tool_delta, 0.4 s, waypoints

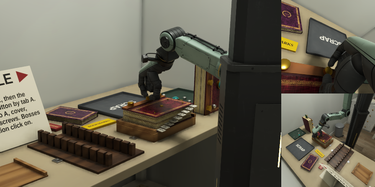R 38 446 1602, 1 100 0, -44 0 90, 11, tips 22 35 128, 23 78 131, 8 52 89, -13 48 79. Base. Camera 535, 0 26 97, 100 -1 0

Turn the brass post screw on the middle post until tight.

R500500500499500449501t500499500i500499499m500500500r500500500 B500500500
